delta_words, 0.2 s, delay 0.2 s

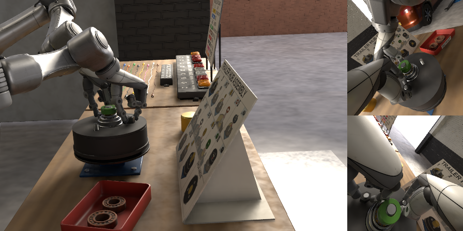R -132 349 1111, 0 100 0, 79 0 62, 7, tips 16 34 134, 17 67 134, 8 47 74, -11 44 65. L -218 349 1159, 0 100 0, -86 0 51, 8, tips 16 -34 134, 18 -68 136, 7 -47 72, -11 -44 64. Base. Camera 487, -1 30 95, 100 4 0

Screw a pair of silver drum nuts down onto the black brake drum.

R away 1 ccw 30 open 5t500496499i500503500m500500500r500500500 L right 0 ccw 31 open 6t499504500i500496499m500500500r500500500 B500500500
